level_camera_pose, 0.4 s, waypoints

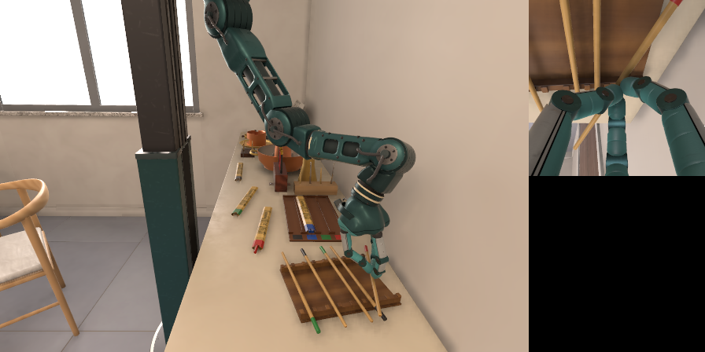R 231 388 488, 23 96 -14, 94 -25 -21, 2, tips 0 -2 150, 11 6 155, -11 7 155. Base. Camera 460, 0 35 94, 100 -1 0
R558597372523596486594475479002t500500500i500500500m500500500 B500500500

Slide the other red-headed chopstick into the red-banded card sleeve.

R552597365525593473569463438000t500514492i489494495m510494495
